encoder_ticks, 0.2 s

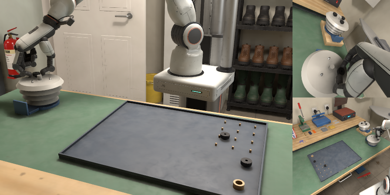R joints 35 20 100 0 27 -17, 622 -361 924, 1 -1 -100, 86 -51 1, 15, tips 26 40 155, 25 89 157, 9 63 99, -14 58 88, -31 57 80. Torso joints 440. Base. Camera 1359 527 1263, -81 -46 -36, -50 87 0
2451,2270,3183,2047,2355,1853,15,26,40,155,25,89,157,9,63,99,-14,58,88,-31,57,80,440,0,0,2048

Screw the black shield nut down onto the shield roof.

2450,2270,3182,2045,2355,1854,12,11,43,155,38,86,157,9,63,99,-14,58,88,-30,57,80,440,0,0,2048
